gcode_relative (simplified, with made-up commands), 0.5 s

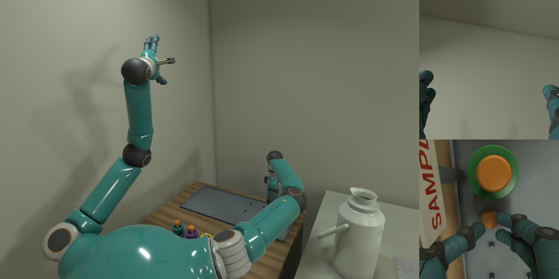R 647 -427 46, 0 -1 -100, -92 40 0, 11, tips 0 -13 145, 12 16 147, -12 15 147. L 462 9 731, 100 2 8, 8 -12 -99, 126, tips 0 75 145, 12 -74 147, -12 -74 147. Base. Camera -450 -265 756, 94 11 -33, 10 -99 -5

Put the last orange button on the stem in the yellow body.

T1 G91 G1 X20.0 Y13.2 Z57.5 A0.2 B-0.1 C0.2 S31.3
T1 M100 (thumb) 0.0 -11.1 0.0
T1 M100 (index) 0.0 7.7 -1.1
T1 M100 (middle) 0.0 8.6 -1.1
